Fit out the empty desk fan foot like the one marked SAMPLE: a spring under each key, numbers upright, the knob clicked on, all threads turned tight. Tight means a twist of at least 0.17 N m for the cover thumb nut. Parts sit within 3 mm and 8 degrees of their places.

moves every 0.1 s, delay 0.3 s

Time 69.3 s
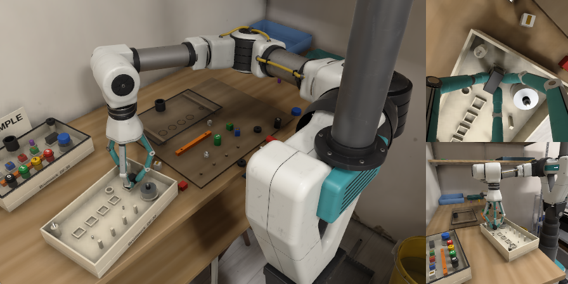C540 R451666411497600498584502446018t500481699i512507699m489507699e525603464

Rt500506499i499496499m500496499
Rt500502500i500499500m500499500
Rt500499500i501500500m499500500
Rt500499500i501501500m498501500
Rt500498500i502501500
Rt500498500i502501500m497501500
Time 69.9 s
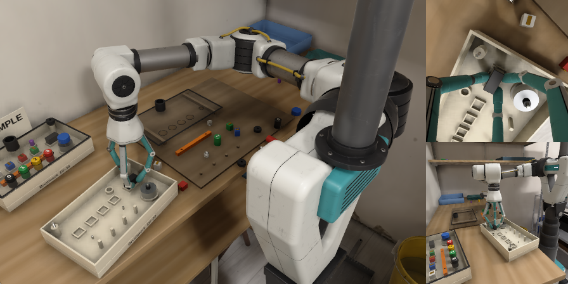C540 R451666411497600498584502445020t500480700i513508699m490508699e525603464

Rt500497500i503501500m497501500
Rt500498500i503502500m496502501
Rt500501500i504502500m495502501
Rm495502501
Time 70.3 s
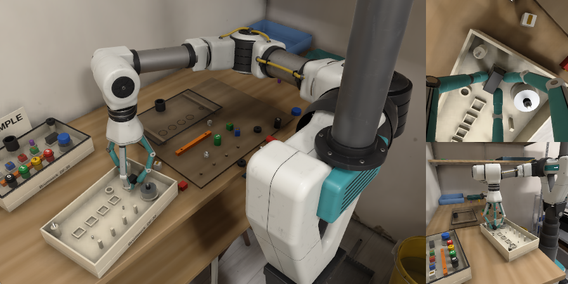C540 R451667411497600498584501446025t500477700i515509699m487509699e525603464

R500497499
R501489499m498500500
R503479502
R512474513501499499500
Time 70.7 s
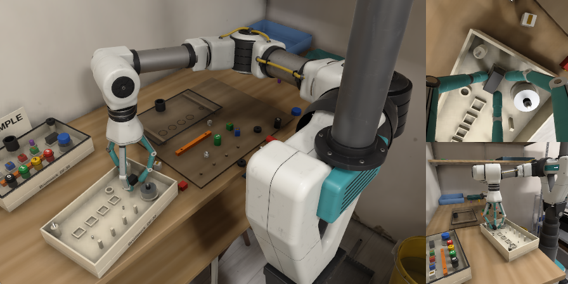C540 R451667411497600498584501446031t500478700i519511700m482511700e525603464

R522474527501498499500
R533479541
R539484550501497499500
R543488553501497499500
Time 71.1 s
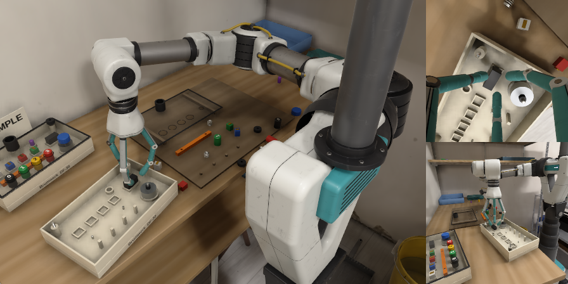C540 R454660415497600499584501446032t500478700i519511700m481511700e528600466

R544491554501496498500
R544493555502497498500
R544494555502497498500
R544495555502496498500
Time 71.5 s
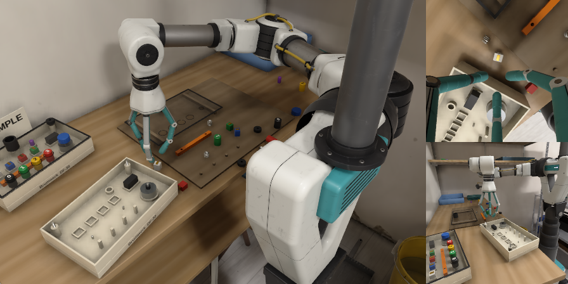C540 R467656431498600499586501449032t500478700i519511700m481511700e546597473

R544496555502496498500
R544497555502496498500
R544497555502496498500
R545497555502496498500
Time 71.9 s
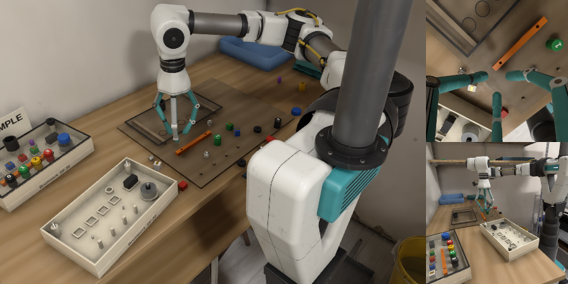C540 R482654449500600501588501453032t500478700i519511700m481511700e565596477

R545498555502496498500
R544498556502496498500e550493496
R544499556502496498500e547493494
R544499556502495498500
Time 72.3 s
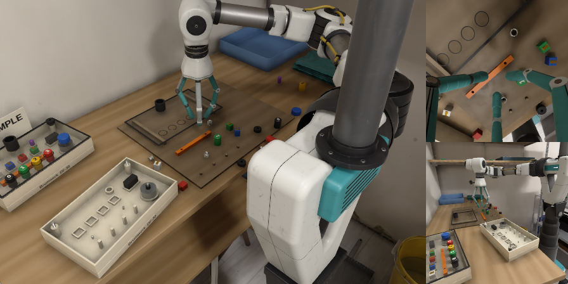C540 R496654467502600503590500457032t500478700i519511700m481511700e582595477

R544500555502495498500
R544500555502495498500
R544500555502496498500
R544500555502496498500
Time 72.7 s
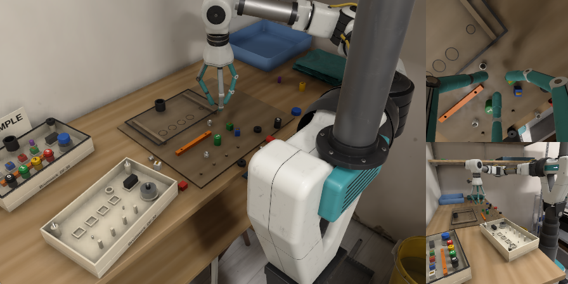C540 R511654485503600504592499461032t500478700i519511700m481511700e597593475

R544501555502496498500
R544501556502496498500
R544501556502496498500
R544501556502496498500
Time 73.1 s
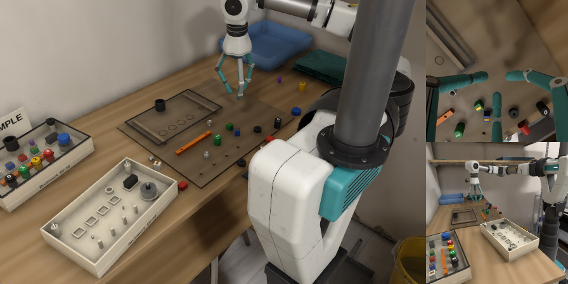C540 R526655503505600506594497466032t500478700i519511700m481511700e606592472

R545502555502496498500
R545503555502496498500
R545504555502497498500
R544505555502497498500e500497500
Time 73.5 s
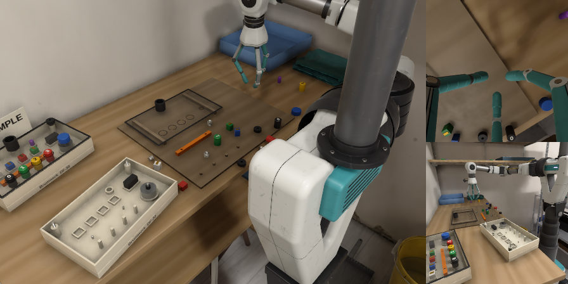C540 R540656521507600507595496470032t500478700i519511700m481511700e611592470

R543506553502497498500
R540506549502497498500
R535507543502497499500
R527510533502497499500
